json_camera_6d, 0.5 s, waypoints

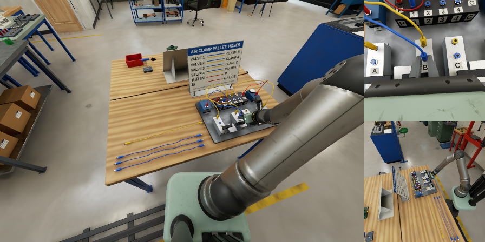R 383 -27 777, -18 -3 98, 96 -24 17, 13. Base. Head 0 55. Camera 713, 0 -58 -82
{"arm": {"position": [0.383, -0.027, 0.777], "rotation": [-0.233, -0.970, -0.067, 0.956, -0.241, 0.166], "gripper": 0.013}, "base": [0.000, 0.000, 0.000], "head": [0.001, 0.958]}

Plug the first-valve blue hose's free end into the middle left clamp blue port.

{"arm": {"position": [0.383, -0.019, 0.788], "rotation": [-0.233, -0.971, -0.062, 0.956, -0.240, 0.170], "gripper": 0.000}, "base": [0.000, 0.000, 0.000], "head": [0.002, 0.958]}
